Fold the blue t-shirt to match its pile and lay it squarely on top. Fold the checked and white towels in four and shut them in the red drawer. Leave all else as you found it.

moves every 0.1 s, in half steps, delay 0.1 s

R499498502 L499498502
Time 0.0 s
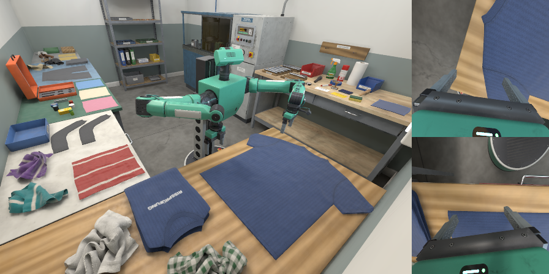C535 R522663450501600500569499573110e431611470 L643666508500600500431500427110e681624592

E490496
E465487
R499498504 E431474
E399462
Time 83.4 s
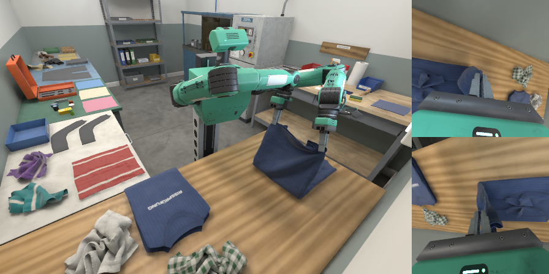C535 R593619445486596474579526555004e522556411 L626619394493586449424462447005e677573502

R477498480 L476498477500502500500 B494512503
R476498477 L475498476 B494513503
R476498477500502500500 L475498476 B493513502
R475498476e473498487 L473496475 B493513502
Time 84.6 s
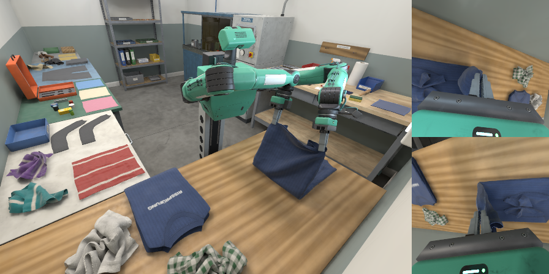C535 R593619446486595474579527556004e519557417 L626619395493586449424462447005e679571502

R471498471 L468498468498502499500 B492516503
R473498472498502499500 L469498469 B492516503
R472498473 L468498471 B492516503
R471498470 L469498471e470498465 B491516504
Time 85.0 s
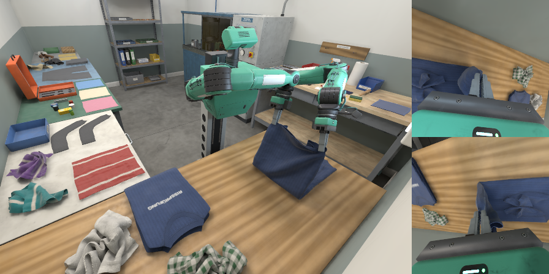C535 R593619446487595474579526555004e517558419 L626619395493586449424462447005e679571501

R471498470 L470496469500502500500e468498464 B491516504
R470498472500502500500 L469496471e467500463 B492516504
R470498472 L467498470 B492517503
R473500468e465504492 L471500467 B491517503
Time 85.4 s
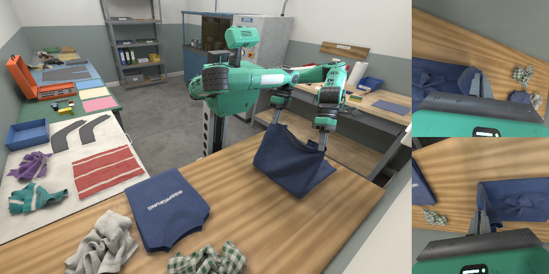C535 R593619446487596474579526555004e516559423 L626619395493586449424462447005e678570502

R472498470499502502500 L470498469498502499500 B491516503
R472496473 L470496473 B492516504
R472498473 L469496470 B492516504
R474500471 L471498467 B492516503
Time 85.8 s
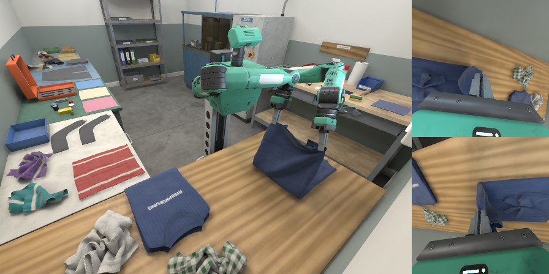C535 R593619446487595473579526556004e514559427 L626619395494586449424463447005e676571503

R474498471500502500500 L472498470500502500500 B492516503
R473498472 L470498473 B492516503
R474498473 L472498474e464504471 B492515503
R474498473 L472498474e463504473 B492515503
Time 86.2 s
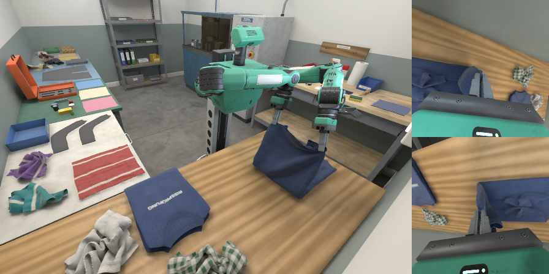C535 R593619446487596474579526556004e513561431 L626619395493586449424463447005e675572504

R474498473499502502500 L473496472499502502500e464508471 B492515504
R476498474 L475498473 B492515503
R478498475 L476496474 B492514503
R477498477500502500500 L475498476 B493514503
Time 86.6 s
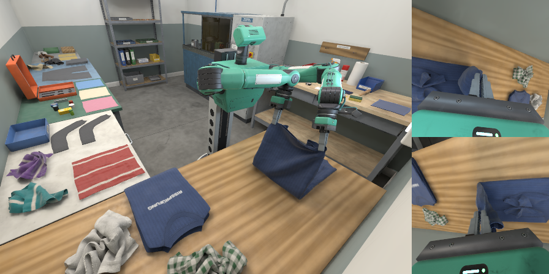C535 R593619446486595474579527556004e512562436 L626619395493586449424462447005e672573506

R476498479 L475498476498502499500 B493513503
R479498478 L477498477 B493513503
R480500479 L477498477 B493513503
R480498479e477502501 L478496480 B494512503
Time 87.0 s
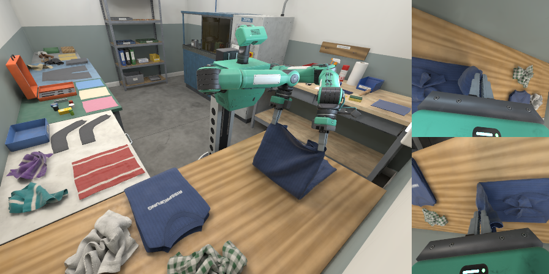C535 R593619447486596474579526556004e510564440 L627619396493586449424462447005e669575508

R482498480 L479496481 B494512502
R482496480500502500500 L481498482500502500500 B494511502
R483498483 L481498482 B495511502
R484498484 L483498483 B495510502
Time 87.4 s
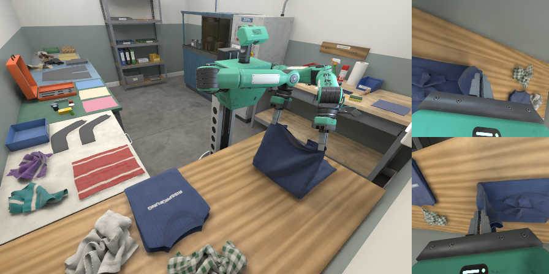C535 R593619447487596474579526556004e509565445 L626619396493586449424462447005e666577510

R484498484 L484498484 B495510502
R486498485 L486498485 B495509502
R486496488 L485494487e465504487 B496509502
R488498489497502500500 L486496488 B496508502
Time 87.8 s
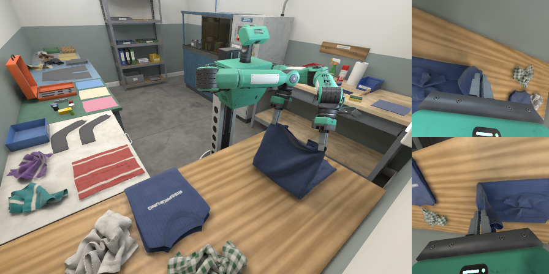C535 R593619447487596474578526556004e509566448 L627619396493586449424462446005e663578511

R489498487 L488496489 B496507502
R491498491 L490500493 B496506502
R491498491 L489498492500502500500 B497506501
R492498494500500500500 L492496494 B497506501
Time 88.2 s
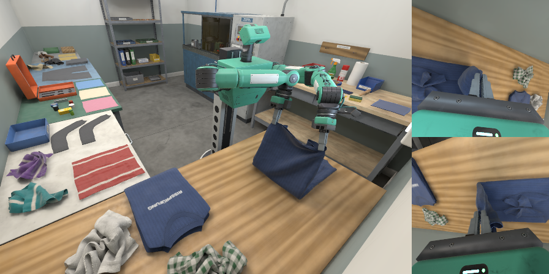C535 R593619447487595473579527556004e509566451 L627619396494586449425463446005e659579512

R493498493 L492498494 B498505501
R494498495 L494498495 B498504501
R495496496 L495498496 B498503500
R497498498 L496498499 B498503500
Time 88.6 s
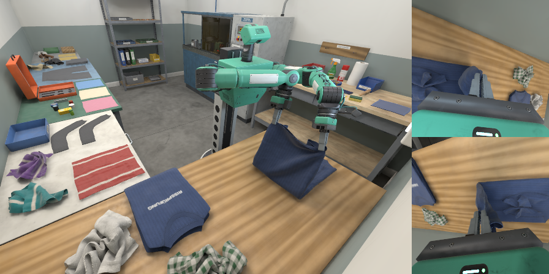C535 R594619447487596473579526556004e508567452 L627619396493586450424463446005e657580513

R497496500 L496496502
R499498502 B499502501
L500498503
hold
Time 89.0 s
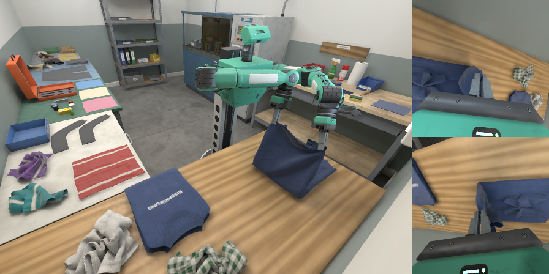C535 R594619447487596473578526556004e508567453 L627619396493586450424463446005e656580513

hold
L500498503
hold
hold
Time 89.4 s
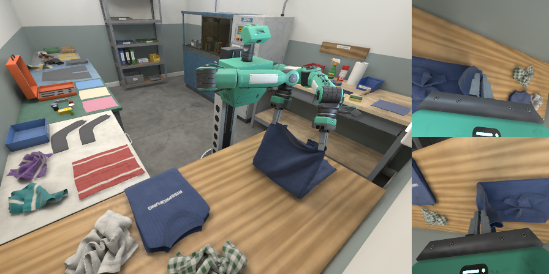C535 R594619447487596473578526556004e508567454 L627619396493586450424463446005e655580514

hold
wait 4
E491495
E472484
E453472
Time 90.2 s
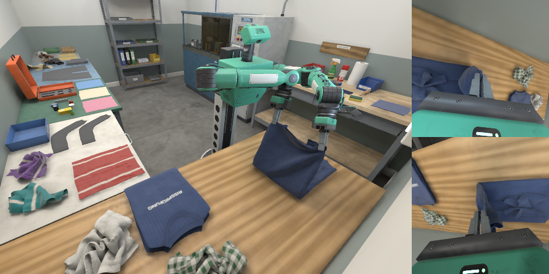C535 R594619447487595473578526556004e508567454 L627619396493586450424463446005e655580514

E449470
E463479
hold
hold
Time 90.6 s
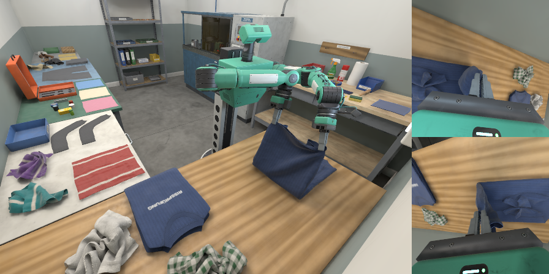C535 R594619447487595473578526556004e508567454 L627619396493586450424463446005e655580514

hold
hold
hold
hold
R513498510497500501500 L512500512499500502500
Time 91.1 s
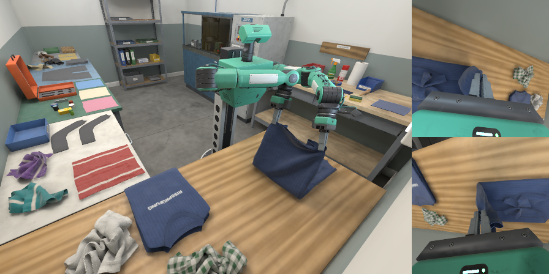C535 R594619447487595473578526556004e508567454 L627619396493586450424463446005e655580514

R527500518497500503500 L528500521500502504500
R547502532495500507500 L547502532499502508500
R557504538492500508500 L559504539500504511500
R561508540492500508500 L563508541500504511500
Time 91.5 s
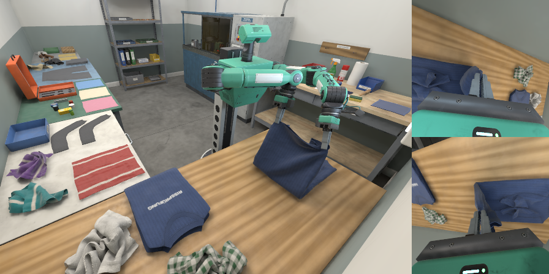C535 R600619451484594471578530555004e515566453 L633620400490585449425460447005e664580516

R559514539493500506500 L559512539500504511500e571514527
R554528537493500506500 L552526536500504509500e562516527
R548538534492500508500 L548536534500504509500e560528528
R545544531492500508500 L546544533500502509500
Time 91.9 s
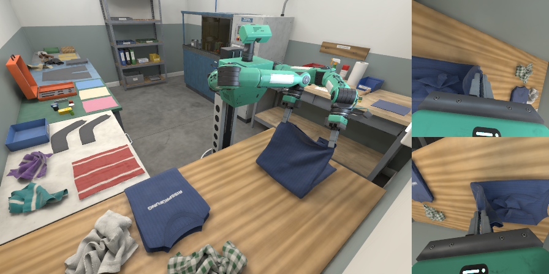C535 R612624459480592466576537553004e532565453 L645624407483585450427455449005e681582523

R545546531493498506500 L547544532500502509500
R545546531491498505500 L545546533500502511500
R545546533493498506500e577516514 L543546532500504511500
R545546533492500508500e578506521 L545546533499504508500
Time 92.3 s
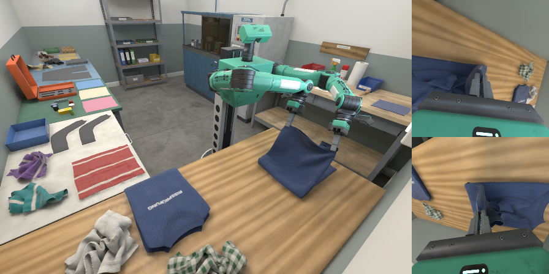C535 R622634464475589461574543552004e547567455 L655634414476583450429450450005e693590530

R543546532492500508500e580494531 L544546530499502508500
R542546529493498506500e576500531 L544548530500502509500
R540548528494498504500e569516526 L539552530502504510500
R538552528493498506500 L538552528502506510500
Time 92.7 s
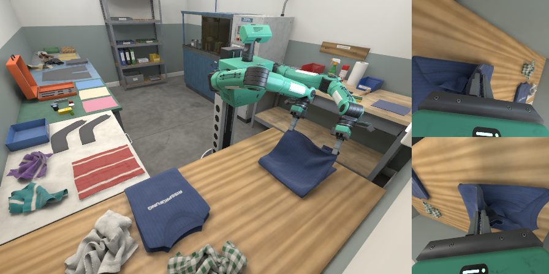C535 R631644470471586457571549550004e563567460 L665644420470581450432445452005e702598536

R538554528491498505500 L536552527500506509500
R538552528491498505500 L536554527500504509500e518538519
R536552527494498504500 L538554528502504510500e515540522
R536552527494498504500 L536552527502504510500e511544516
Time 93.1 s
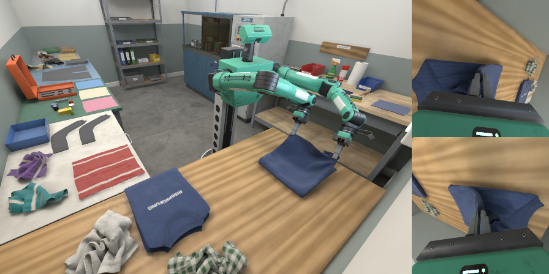C535 R639656476468582452569555548004e577574466 L673656425462579452434441454005e708606542

R536554527493498506500 L536554527502506510500
R536554527493498506500 L536554527501506507500
R536550527494498504500 L536550527501504507500
R527540523494498504500 L528540521501502507500
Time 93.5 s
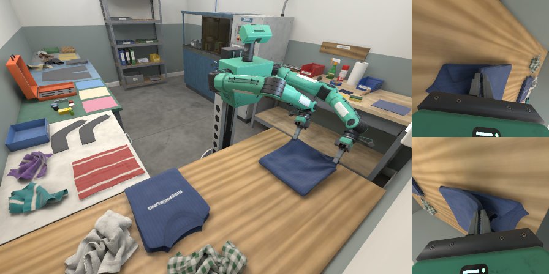C535 R647667481465578448566560546004e590582472 L681667430455577455436437456005e710615547

R519528517 L520530515502502505500
R508514508 L508514508501502503500
R501504503
L497498501
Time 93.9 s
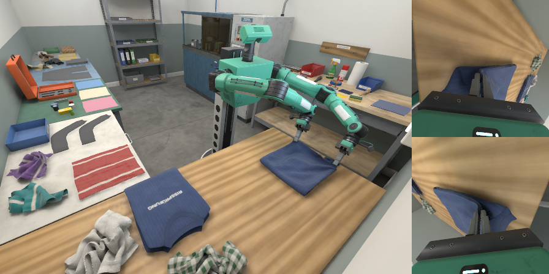C535 R651673484465577446565561545004e596588477 L685673433452576456437435456005e711620549

hold
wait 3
L498498504
R499498502
hold
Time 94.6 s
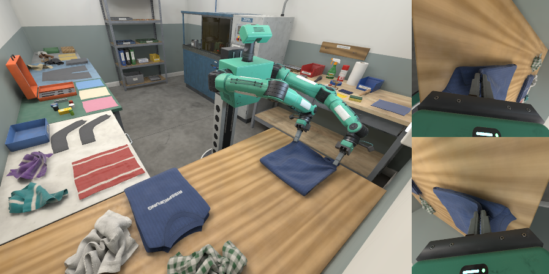C535 R651673484465577446565561545004e596588477 L685673433452576456437436456005e711621549

hold
hold
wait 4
R501502503 L501500503
R508506508499500502500 L506504507
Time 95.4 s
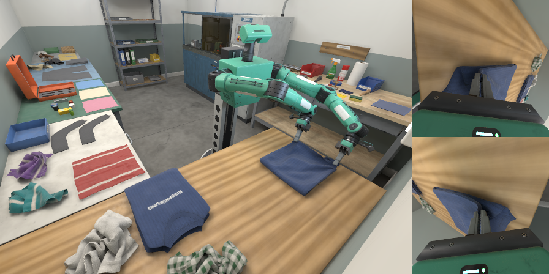C535 R652673484465577446565561545004e596588478 L685673433452576456437436456005e711621549

R515510511 L513510510499500502500
R520514515497498501500 L517514512497500503500
R521516516497498501500 L519516512497500503500
R520516515 L516514514
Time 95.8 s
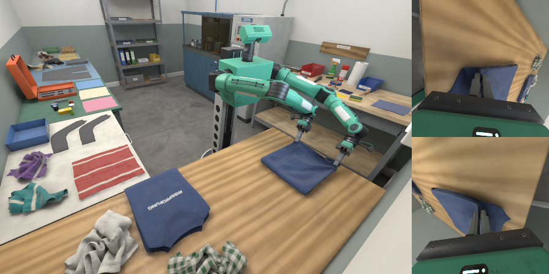C535 R655675486464576446564562545004e599591481 L688675434451575456438435457005e712622551

R515512511 L512512512499500502500
R509508508498500499500 L508508508e498504499
R505504504 L505502504
hold
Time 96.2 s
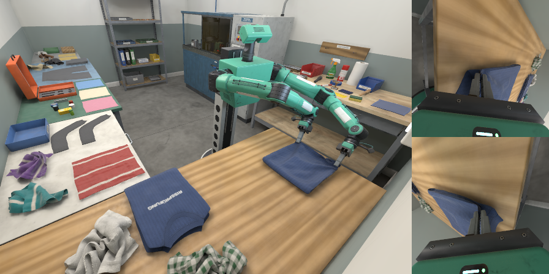C535 R659678488464575445564563544004e603594484 L691678437450574455439433457005e713625553

hold
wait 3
R497498501499500502500
hold
hold
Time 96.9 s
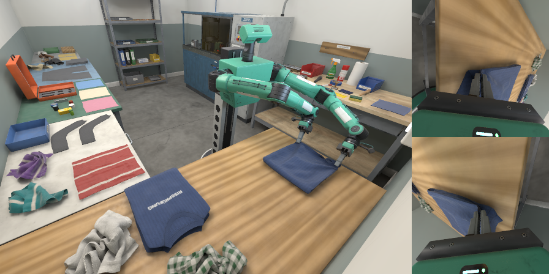C535 R659678488464575445564563544004e603594485 L691678437450574455439433457005e713624553

R497498501500500500511 L497498501500500500510
hold
hold
hold
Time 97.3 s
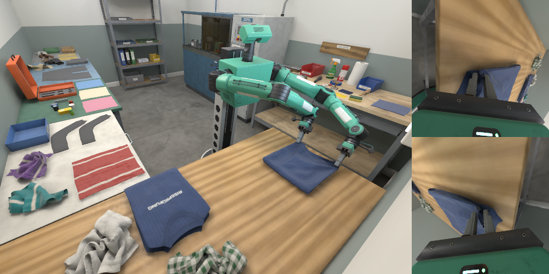C535 R659678488463575445563564544015e604594485 L691678437450574455439433457015e713624553

R497498501501500498511 L497498503500500500511
R499496502 L497494503
R501490503 L499490502
R502482505502500496500 L505482504502500496500
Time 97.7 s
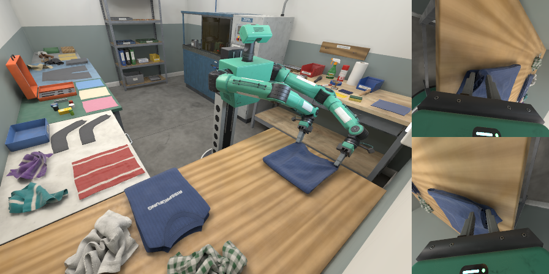C535 R659678488464575445564563544026e603594485 L691678437450574455439433457026e713624554

R504474506506500492507 L509478508503500493506
R496462500513500486500 L505466509508498486500
R482452492516502483503 L501458507511498481504
R462452481518502484500 L487450499511498479500
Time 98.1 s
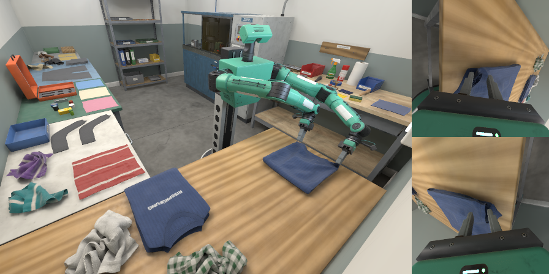C535 R660673489468579448567558547033e601590482 L693674438454578457436437455032e715620554

R450456474517502486504 L473456492510498478504
R444460469517504486500 L463458486509498480500e481450468
R444462469515504487504 L461460485509498480504
R444462469515502487500 L463458484509498480500
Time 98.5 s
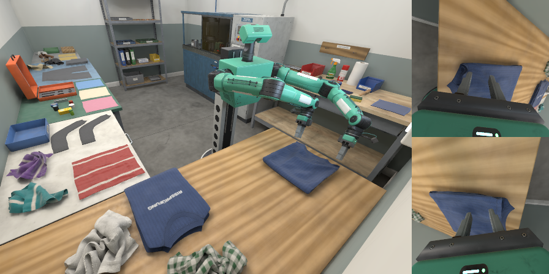C535 R651664484477588459573543552040e585583469 L689665437467586462429451450040e713609550

R444462469515502487504 L463458486508498482504
R442462468516504488500 L463458486508498482500
R444460469516504488500 L461458485509500480500
R453466473513502490500 L466464487507500484500
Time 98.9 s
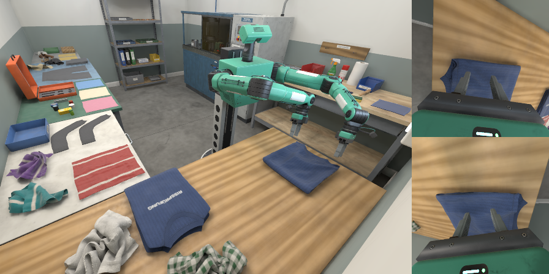C535 R640657478485594469578530555048e567578458 L682657433479592467424464446048e708600543

R463474479510502493500 L475472491504498486500
R479486489506500496500 L486482496501498492500
R493492497503500499503 L494492499502500496503
hold
